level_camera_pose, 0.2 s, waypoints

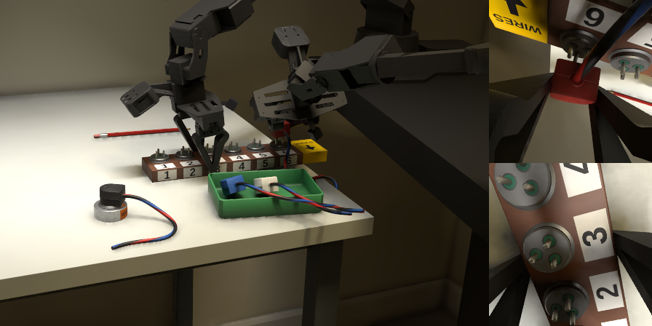R -49 434 1124, 13 99 4, 37 -1 -93, 60. L 70 389 1183, -28 63 73, -92 5 -39, 27. Camera 451, 1 36 93, 100 -3 0
R488609531513599504537499407060 L518597546472563573408505461027

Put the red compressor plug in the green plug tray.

R488609531513599504537499407055 L516593546470561573408501461023
